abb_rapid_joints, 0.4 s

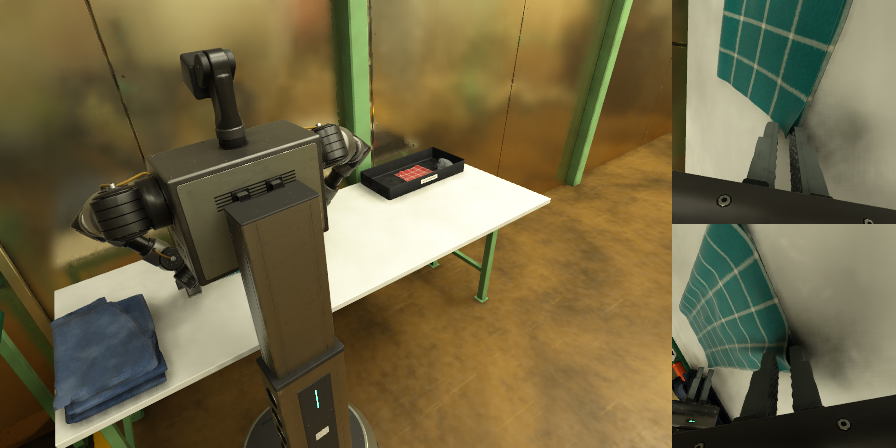R joints 60 47 -123 94 5 1 -34, 450 -211 25, 28 65 -71, -28 -65 -71, 13. L joints 69 13 -143 102 -12 -73 -119, 472 138 25, 70 -4 -71, -71 4 -71, 13. Torso joints 882. Base. Camera -792 282 964, 71 -45 -54, -58 -81 -7
T_ROB_R: MoveAbsJ [59.8,47.0,-122.7,93.7,4.5,0.5,-34.1], vmax, fine, tool0;
T_ROB_R: g_MoveTo 12.7;
T_ROB_L: MoveAbsJ [69.3,12.5,-142.5,102.0,-12.5,-73.3,-119.0], vmax, fine, tool0;
T_ROB_L: g_MoveTo 12.7;
Set_torso [882.2];
Set_base [0.0,0.0,0.0];

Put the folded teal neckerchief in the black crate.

T_ROB_R: MoveAbsJ [62.5,50.8,-122.7,98.6,2.5,-0.2,-34.5], vmax, fine, tool0;
T_ROB_R: g_MoveTo 24.7;
T_ROB_L: MoveAbsJ [68.9,16.1,-137.0,108.3,-17.2,-77.8,-120.3], vmax, fine, tool0;
T_ROB_L: g_MoveTo 24.7;
Set_base [0.1,0.0,0.0];
